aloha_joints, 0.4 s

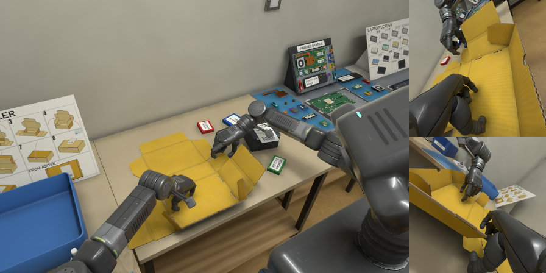R joints 69 25 -59 49 114 -74 -81, 592 -115 821, 1 30 -95, 1 95 30, 35, tips 15 12 110, 15 81 111, 6 43 75, -10 40 66, -21 39 60. L joints 66 42 -74 100 73 -50 -8, 493 89 794, 3 -3 -100, -49 87 -4, 37, tips 11 -13 119, 15 -85 123, 6 -44 74, -10 -40 66, -22 -39 60. Torso joints 241. Base. Camera -29 321 1566, 66 -38 -65, -48 -88 2
[1.144, 0.737, -1.294, 1.738, 1.266, -0.874, -0.134, 0.38, 0.011, -0.013, 0.119, 0.015, -0.085, 0.123, 0.006, -0.044, 0.074, -0.010, -0.040, 0.066, -0.022, -0.039, 0.060, 1.211, 0.440, -1.038, 0.849, 1.989, -1.290, -1.407, 0.37, 0.015, 0.012, 0.110, 0.015, 0.081, 0.111, 0.006, 0.043, 0.075, -0.010, 0.040, 0.066, -0.021, 0.039, 0.060, 0.241, 0.000, 0.000, 0.000]

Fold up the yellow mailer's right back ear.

[1.125, 0.730, -1.312, 1.713, 1.259, -0.871, -0.147, 0.42, 0.010, -0.010, 0.120, 0.016, -0.086, 0.124, 0.006, -0.044, 0.074, -0.010, -0.040, 0.067, -0.021, -0.039, 0.060, 1.231, 0.433, -1.033, 0.876, 1.985, -1.292, -1.364, 0.32, 0.015, 0.017, 0.109, 0.015, 0.081, 0.111, 0.006, 0.043, 0.074, -0.010, 0.040, 0.066, -0.021, 0.039, 0.060, 0.240, 0.000, 0.000, 0.001]
